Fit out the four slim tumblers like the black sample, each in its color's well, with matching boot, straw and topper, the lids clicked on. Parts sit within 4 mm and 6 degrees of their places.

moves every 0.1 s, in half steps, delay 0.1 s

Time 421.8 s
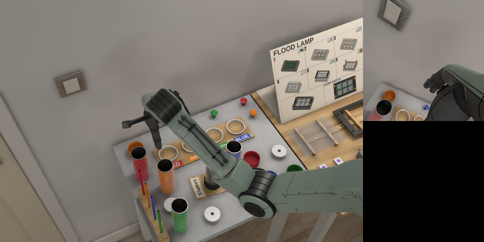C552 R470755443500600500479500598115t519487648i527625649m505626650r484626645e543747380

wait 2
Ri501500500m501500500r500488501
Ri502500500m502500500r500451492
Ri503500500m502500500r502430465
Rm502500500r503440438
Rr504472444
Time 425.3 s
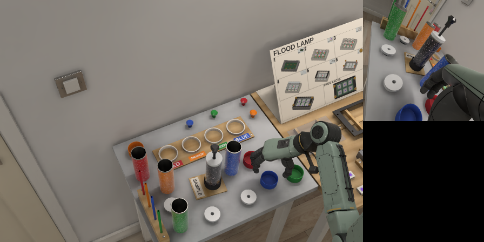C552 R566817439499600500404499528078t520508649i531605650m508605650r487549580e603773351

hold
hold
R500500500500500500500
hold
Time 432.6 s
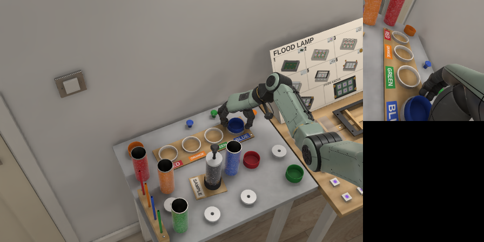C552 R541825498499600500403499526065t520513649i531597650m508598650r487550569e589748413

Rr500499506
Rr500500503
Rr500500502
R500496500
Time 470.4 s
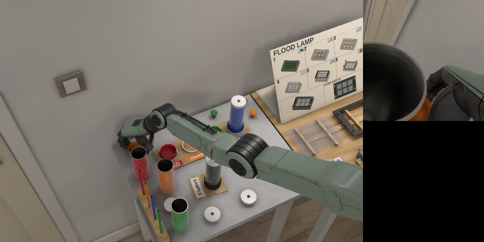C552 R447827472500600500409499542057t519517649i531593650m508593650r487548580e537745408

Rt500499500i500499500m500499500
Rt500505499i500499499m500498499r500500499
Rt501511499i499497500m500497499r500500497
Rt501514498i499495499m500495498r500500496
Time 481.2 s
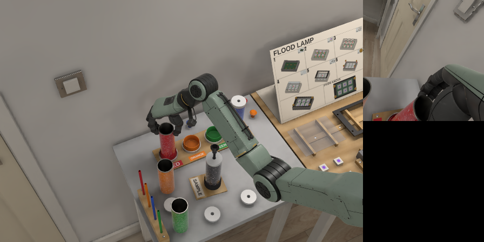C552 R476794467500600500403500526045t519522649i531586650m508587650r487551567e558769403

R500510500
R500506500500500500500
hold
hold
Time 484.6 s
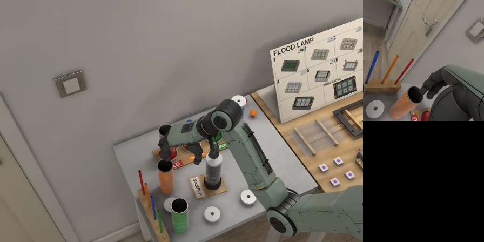C552 R492786432499600500403499526074t519509649i531602650m508603650r487548579e567785384

R559560433
R556568438
R554574442
R551578445
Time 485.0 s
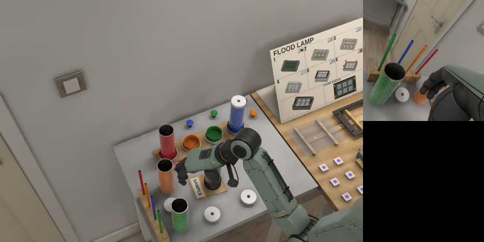C552 R505800417499600500403499526074t519509649i531602650m508603650r487548579e582794368

R546582451
R538584460
R524570476
R511554489
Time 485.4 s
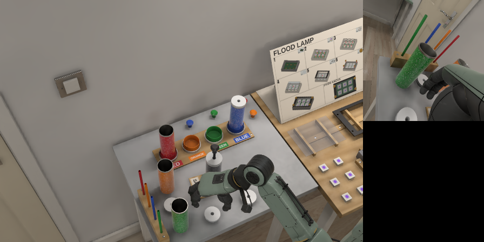C552 R514818407500600500403500526074t519509649i531602650m508603650r487548579e598798351

R505530496
hold
hold
hold
R498506501t500502500i500499500m500498500
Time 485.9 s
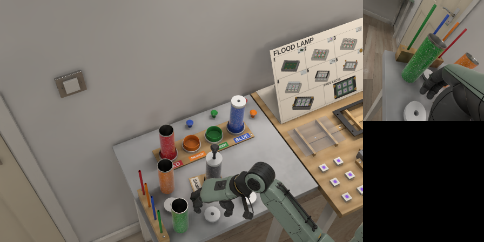C552 R515823406499600500403500526074t519509649i531602650m508603650r487548579e602799347

R498514501t500505500i500496500m500495500
R500522500
R500524500t500504500i500496500m500495500
R500520500t500504500i500496500m500494500
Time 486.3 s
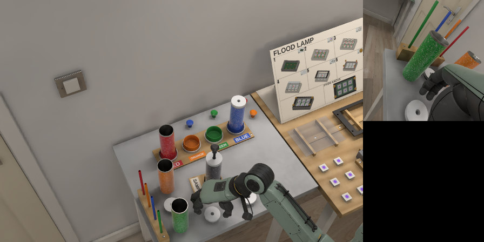C552 R515826407500600500403500526067t519513649i531599650m508599650r487548579e603799347

R500516500t500504500i500495500m500494500
Rt500504500i500495500m500494500
Rt500504500i500494500m500494500
Rt500504500i500494500m500494500
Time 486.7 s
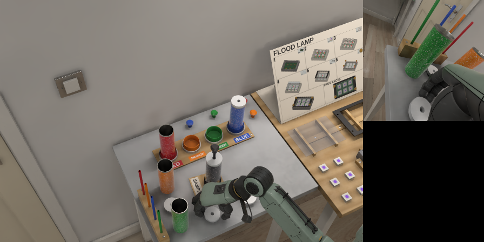C552 R515829407500600500403500526057t519517649i531594650m508592650r487548579e604799346

Rt500504500i500494500m500494500
Rt500504500i500494500m500498500
Rt500499500i500494500
Rt500506499i500496499m500495498
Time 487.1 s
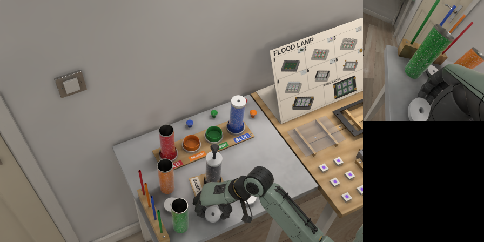C552 R515829407500600500403500526048t519520649i531587650m508587651r487548579e604799346

Rt502520496i499491497m499489496r500500498
Rt503534492i498486496m499484495r500500496
Rt503538490i498483496m499483494
R500496500m500482494r500500496
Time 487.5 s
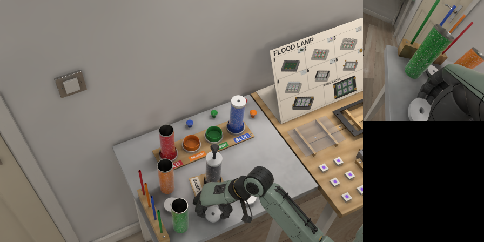C552 R515829407500600500403500526045t520521648i531585650m508585650r487548577e604799346

R498480504i498482496r500500497
R490460510r500500497
R477436523r500501497
R464420536
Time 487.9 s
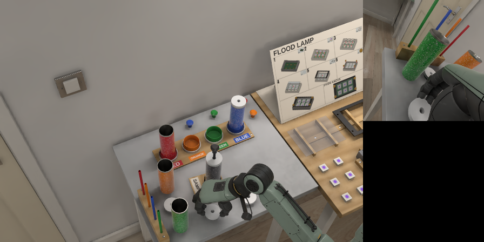C552 R514825408499600500403499526044t519522648i531584650m508585650r487548573e602799348

R457412546t504537490r500501497
R456412550t504534492i498484496m499483495r500501497
R455412553t503526494i498488497m499486496r500501497
R456414557r500501498
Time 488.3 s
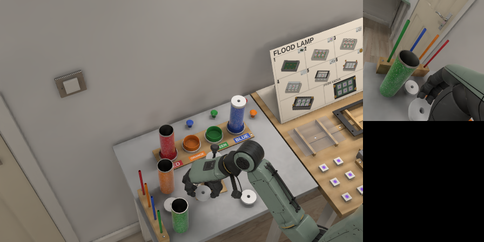C552 R505806417499600500403500526044t519522649i531584650m508585650r487550569e587796363

R459422568r500502499
R461434579
R458456589t503530493i498486496m500485495
R453474595t503533492i498484496m500483494
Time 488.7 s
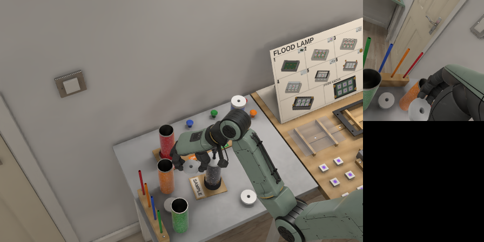C552 R496789432500600499403500526044t520521648i531585650m508585650r487552567e571787381

R450484598t503537490i498482495m499482493
R447488598
R446494593
R451498587m500482494
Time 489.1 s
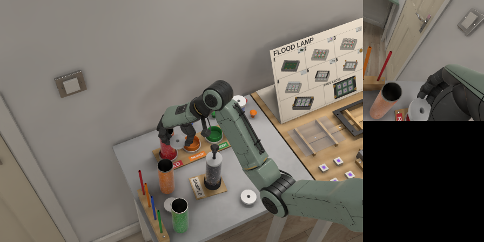C552 R485785453500600499403501525044t519522648i531584650m508585650r487552567e561775397

R464506564
R478512537
R490510516
hold
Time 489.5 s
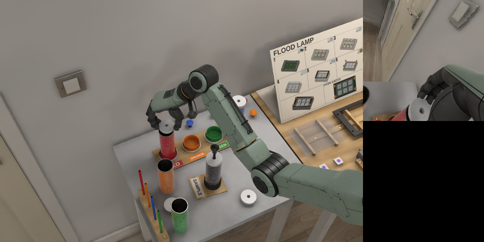C552 R477786467500600499403501525044t519522649i531584650m508585650r487552567e556766405

hold
R499502498503500500500
hold
R500506500
